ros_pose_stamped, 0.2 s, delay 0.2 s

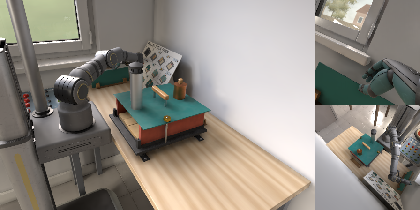R 398 502 126, -50 40 -77, -5 87 48, 15, tips 12 25 104, 17 53 106, 3 53 105. Base. Camera -41 -829 601, 45 75 -48, 87 -50 4
pose: {position: {x: 0.3977, y: 0.5023, z: 0.1262}, orientation: {x: 0.089, y: -0.937, z: -0.235, w: 0.243}}
gripper: {position: 0.0155}
thumb: {thumb_x: 0.0122, thumb_y: 0.0251, thumb_z: 0.1044}
index: {index_x: 0.0174, index_y: 0.0531, index_z: 0.1056}
middle: {middle_x: 0.0034, middle_y: 0.0532, middle_z: 0.1051}
base: {forward: 0.0000, left: 0.0000, turn_left: 0.000}

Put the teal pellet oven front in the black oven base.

pose: {position: {x: 0.3886, y: 0.5068, z: 0.1097}, orientation: {x: 0.089, y: -0.937, z: -0.234, w: 0.243}}
gripper: {position: 0.0157}
thumb: {thumb_x: 0.0121, thumb_y: 0.0253, thumb_z: 0.1038}
index: {index_x: 0.0174, index_y: 0.0533, index_z: 0.1056}
middle: {middle_x: 0.0033, middle_y: 0.0534, middle_z: 0.1052}
base: {forward: -0.0001, left: 0.0001, turn_left: 0.000}
